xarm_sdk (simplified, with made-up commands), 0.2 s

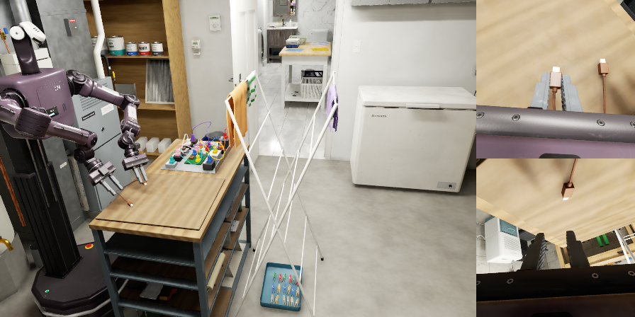R 459 -140 105, 67 -11 -74, 35 92 18, 29. L 507 3 82, 51 -41 -76, -61 -79 2, 15. Base. Camera 1297 -1257 848, -22 87 -43, 97 23 -4
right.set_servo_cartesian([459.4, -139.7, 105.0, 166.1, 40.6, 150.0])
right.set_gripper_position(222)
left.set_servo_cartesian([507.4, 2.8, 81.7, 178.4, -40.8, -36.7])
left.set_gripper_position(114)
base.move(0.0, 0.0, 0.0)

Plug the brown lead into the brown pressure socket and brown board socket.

right.set_servo_cartesian([450.3, -114.5, 88.8, 174.9, 45.2, 162.7])
left.set_servo_cartesian([513.4, 11.7, 82.9, 179.4, -45.3, -47.9])
left.set_gripper_position(0)
base.move(0.0, 0.1, 0.0)
